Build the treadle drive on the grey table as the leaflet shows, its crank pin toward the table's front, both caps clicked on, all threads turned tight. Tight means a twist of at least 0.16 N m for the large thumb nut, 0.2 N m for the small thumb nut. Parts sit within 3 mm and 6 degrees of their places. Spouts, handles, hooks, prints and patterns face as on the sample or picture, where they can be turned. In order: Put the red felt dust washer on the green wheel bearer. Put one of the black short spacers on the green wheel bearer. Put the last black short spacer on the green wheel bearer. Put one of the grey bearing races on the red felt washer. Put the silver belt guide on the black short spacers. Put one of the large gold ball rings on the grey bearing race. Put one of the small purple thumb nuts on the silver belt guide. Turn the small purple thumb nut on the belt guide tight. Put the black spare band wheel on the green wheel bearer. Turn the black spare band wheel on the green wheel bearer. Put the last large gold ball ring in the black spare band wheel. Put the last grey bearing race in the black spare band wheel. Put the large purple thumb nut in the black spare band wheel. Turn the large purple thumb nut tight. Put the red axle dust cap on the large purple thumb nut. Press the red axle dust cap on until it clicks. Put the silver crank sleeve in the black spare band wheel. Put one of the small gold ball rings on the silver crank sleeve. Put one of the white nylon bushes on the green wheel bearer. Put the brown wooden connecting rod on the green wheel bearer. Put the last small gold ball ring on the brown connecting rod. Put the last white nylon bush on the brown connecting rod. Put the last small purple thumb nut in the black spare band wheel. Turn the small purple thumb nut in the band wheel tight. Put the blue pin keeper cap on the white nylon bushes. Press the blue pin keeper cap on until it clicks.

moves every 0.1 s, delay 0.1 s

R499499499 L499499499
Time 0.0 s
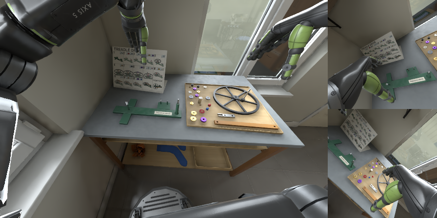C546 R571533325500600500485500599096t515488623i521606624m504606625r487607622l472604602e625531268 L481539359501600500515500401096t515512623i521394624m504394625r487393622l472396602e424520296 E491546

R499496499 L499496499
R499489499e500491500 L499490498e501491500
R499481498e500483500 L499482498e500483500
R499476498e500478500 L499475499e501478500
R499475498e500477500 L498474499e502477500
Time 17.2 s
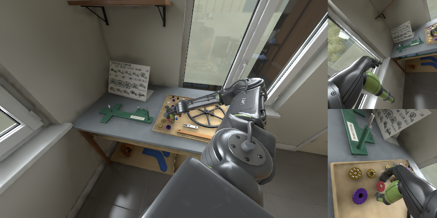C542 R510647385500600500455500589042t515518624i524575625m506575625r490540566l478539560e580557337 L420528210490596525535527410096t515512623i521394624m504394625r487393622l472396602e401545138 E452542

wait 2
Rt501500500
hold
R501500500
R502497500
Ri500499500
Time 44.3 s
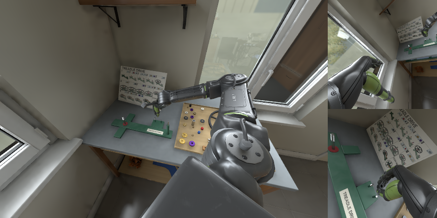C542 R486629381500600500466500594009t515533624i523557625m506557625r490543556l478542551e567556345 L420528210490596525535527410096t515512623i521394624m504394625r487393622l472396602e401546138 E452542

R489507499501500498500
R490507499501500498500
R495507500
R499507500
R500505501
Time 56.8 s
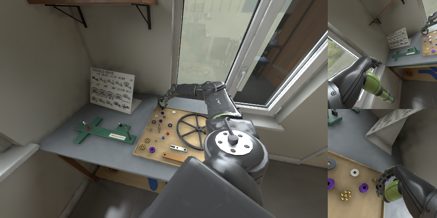C542 R494645416500600499414500552021t515529624i524565625m506565625r490540566l479539560e554567348 L420528210490596525535527410096t515512623i521394624m504394625r487393622l472396602e401545138 E452542

hold
hold
hold
R501500499t500504500i500497500m500495500
R502498499
Ri500496500m500495500
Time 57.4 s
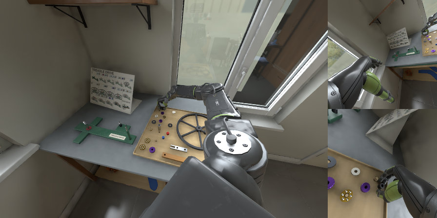C542 R494647416500600500414500552020t515529624i524564625m506564625r490540566l479539560e553568348 L420528210490596525535527410096t515512623i521394624m504394625r487393622l472396602e401545138 E452542

R501498500t500503500i500496500m500495500
Rt500498500i500496500m500499500
Ri500496500
Ri500496500m500501499
Ri500496500
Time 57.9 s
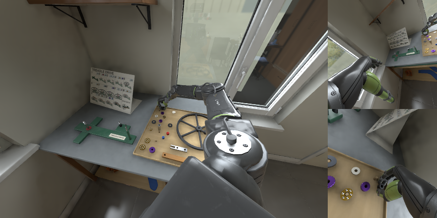C542 R495647416500600499414500552014t515530624i524558625m506560626r490540566l479539560e554568348 L420528210490596525535527410096t515512623i521394624m504394625r487393622l472396602e401545138 E452542

Ri500495500
Ri500495500
Rt500502500i500499500
Rt500507498i499499498m500498499r500500498l500501498
Rt501508498r500500497l501500497
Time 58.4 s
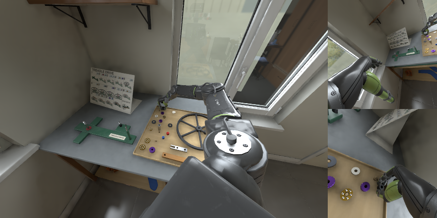C542 R495647416500600500414500552013t515529624i524553626m506561625r490540566l479539560e554568348 L420528210490596525535527410096t515512623i521394624m504394625r487393622l472396602e401545138 E452542

Ri499497499m500497500l501500497
Ri499496499m500497499r500500497l501500497
Rt501507499i499494499m500496499r500500497
Rt501508498i499494498l500500498
Rr500500497l500500498
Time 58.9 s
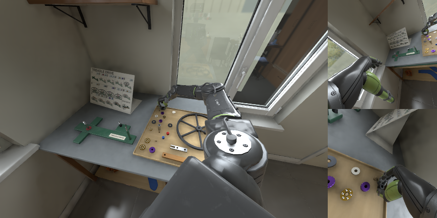C542 R495647416500600499414500552010t515532624i524554625m507559625r490540561l479539556e554568348 L420528210490596525535527410096t515512623i521394624m504394625r487393622l472396602e401545138 E452542

Rt501509498m499496499l500501498
Rr500501497l500501498
hold
Rm500496498r500501498l500501498
hold
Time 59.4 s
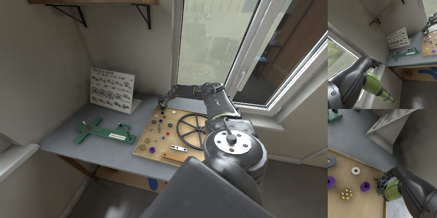C542 R495647416500600500414500552009t515532624i524554625m506559625r490541558l479540553e554568348 L420528210490596525535527410096t515512623i521394624m504394625r487393622l472396602e401545138 E452542

R500498500
R500495500r499501499l500501499
R499490499500501500500
R500480499500505500500
R500471499501509500500
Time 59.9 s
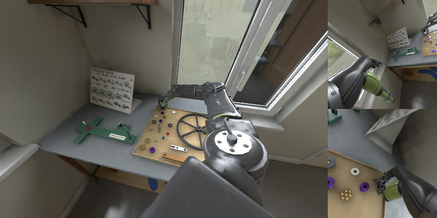C542 R495644416500600499415500553009t515532624i524554625m506558625r490542556l478542551e556565348 L420528210490596525535527410096t515512623i521394624m504394625r487393622l472396602e401545138 E452542

R499463499501511501500
R499461498500512501500e514477497
R500468499500511500500t502511497i498494498m500496498r500501499
R500478500500508500500t502510497
R500490499i499495498
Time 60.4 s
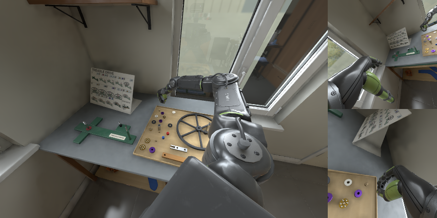C542 R495627416500600501427499569009t515532624i524554625m506558625r490542556l478542551e562556347 L420528210490596525535527410096t515512623i521394624m504394625r487393622l472396602e401545138 E452542

hold
hold
Rt501509498
hold
hold
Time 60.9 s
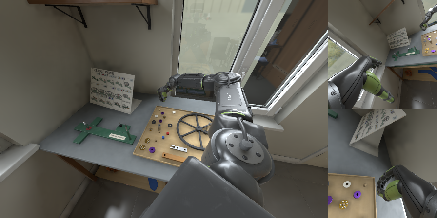C542 R495625416500600500429500570009t515532624i524554625m506559625r490543556l478542551e562555347 L420528210490596525535527410096t515512623i521394624m504394625r487393622l472396602e401545138 E452542

R499498499
hold
hold
R500499499
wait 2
B501502500
B505509500
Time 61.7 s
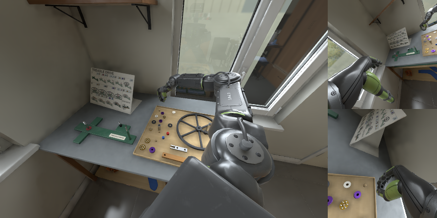C542 R495625416500600500429500570009t515532624i524554625m506559624r490543556l478542551e562555346 L420528210490596525535527410096t515512623i521394624m504394625r487393622l472396602e401545138 E452542

B509519500
B514529500
B519538501
B522545501
B525551500
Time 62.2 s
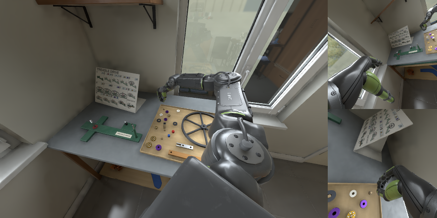C542 R494625415500600500428499570009t515532624i524554625m506559624r490543556l478542551e558555345 L419528209490596525535527410096t515512623i521394624m504394625r487393622l472396602e398546136 E452542

B527555500
B528558500
B528558501
B528557501
B527555501
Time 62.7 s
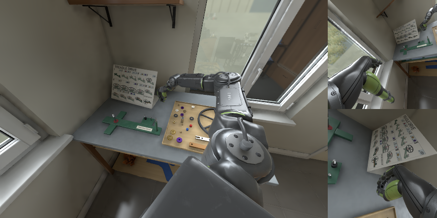C542 R495625416500600500429500570009t515532624i524554625m506559624r490543556l478542551e559555345 L420528210490596525535527410096t515512623i521394624m504394625r487393622l472396602e398545137 E452542

B524550500
B521544500
B518536500
B514528500
B509519500
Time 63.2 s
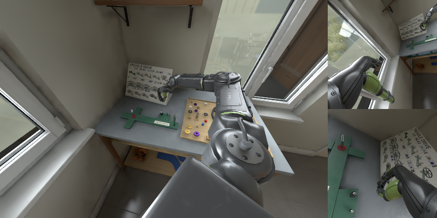C542 R495625416500600501428500570009t515532624i524554625m506559624r490543556l478542551e562555347 L420528210490596525535527410096t515512623i521394624m504394625r487393622l472396602e401545138 E452542

B504509500
hold
hold
hold
hold
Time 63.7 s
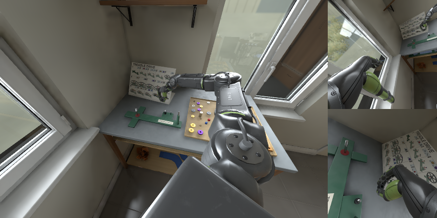C542 R495625416500600500429500570009t515532624i524554625m506559624r490543556l478542551e562555346 L420528210490596525535527410096t515512623i521394624m504394625r487393622l472396602e401545138 E452542

hold
hold
hold
hold
R507499494500503500500
